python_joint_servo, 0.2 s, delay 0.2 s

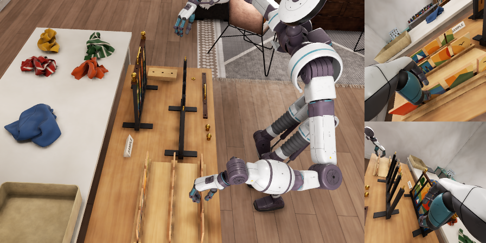R joints 96 87 -56 117 105 -57 -14, 619 -381 436, 12 11 -99, 73 67 17, 41, tips 21 27 153, 30 88 155, 6 88 154. L joints 23 48 17 104 56 -70 -9, 630 565 121, 3 -1 -100, -99 15 -3, 18, tips 22 -39 153, 30 -76 154, 6 -78 154. Torso joints 440. Base. Camera 884 1495 1453, -11 -73 -67, -99 11 4
right.servo_j([1.672, 1.511, -0.972, 2.043, 1.838, -0.987, -0.244])
right.gripper.move(0.041)
right.move_thumb(0.021, 0.027, 0.153)
right.move_index(0.030, 0.088, 0.155)
right.move_middle(0.006, 0.088, 0.154)
left.servo_j([0.408, 0.832, 0.293, 1.816, 0.971, -1.222, -0.157])
left.gripper.move(0.018)
left.move_thumb(0.022, -0.039, 0.153)
left.move_index(0.030, -0.076, 0.154)
left.move_middle(0.006, -0.078, 0.154)
torso.move(0.440)
base.move(0.000, 0.000, 0.000)

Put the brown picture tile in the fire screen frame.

right.move_middle(0.006, 0.088, 0.155)
left.servo_j([0.399, 0.797, 0.286, 1.789, 0.950, -1.185, -0.191])
left.move_thumb(0.021, -0.038, 0.153)
left.move_index(0.030, -0.077, 0.155)
